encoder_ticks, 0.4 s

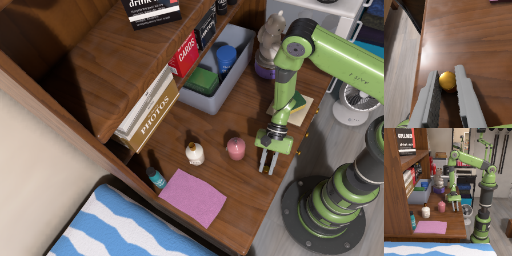R joints -2 65 119 -78 -58 -171, 288 191 771, -13 75 -64, 99 17 1, 20. Camera 200 503 1681, 38 -33 -87, -84 -52 -17
2021,2788,3404,1158,1390,108,20

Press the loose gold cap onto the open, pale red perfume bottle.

2020,2755,3421,1151,1388,130,1
